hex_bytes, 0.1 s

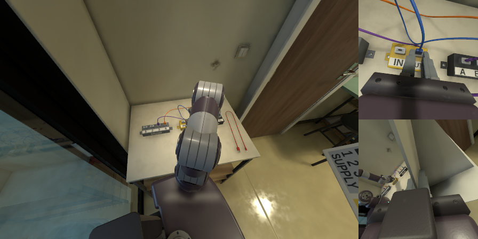R 585 412 -144, 10 22 97, 85 49 -20, 7. L 74 679 517, -13 68 72, 98 0 18, 18. Base. Head 70 52. Camera 745, 0 79 62, 100 0 0

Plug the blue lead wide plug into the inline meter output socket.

800800800800800800FFF81280C76C7DF7CD7F4B2F800800800800800
